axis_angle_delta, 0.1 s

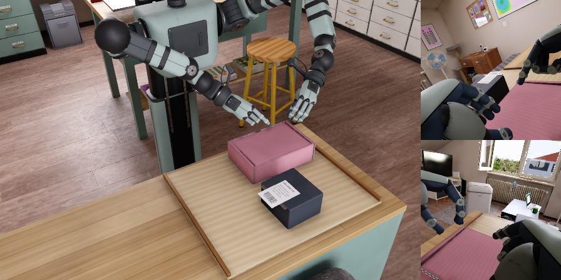R 481 56 1014, 10 67 -74, 99 0 14, 61, tips 13 -10 103, 13 89 104, 5 37 63, -8 34 56. L 523 146 1018, -7 -56 -82, -82 51 -28, 23, tips 13 -21 105, 17 -57 105, 3 -57 105, -11 -57 102. Base. Camera 1296 -503 1683, -72 34 -60, 47 88 -5

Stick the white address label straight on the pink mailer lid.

right position: 1.3 -0.9 0.0; rotation: -0.25 -0.85 0.46 3.3; gripper: 4.8; thumb: 0.0 1.0 0.2; index: 0.0 -1.0 0.2; middle: 0.0 0.0 -0.1; ring: 0.0 -0.1 0.0
left position: 0.2 -0.1 0.0; rotation: 0.99 0.17 -0.04 0.1; gripper: 2.3; thumb: 0.0 0.0 0.0; index: 0.0 0.0 0.0; middle: 0.0 0.0 0.0; ring: 0.0 0.0 0.0
base: 0.0 0.0 0.0
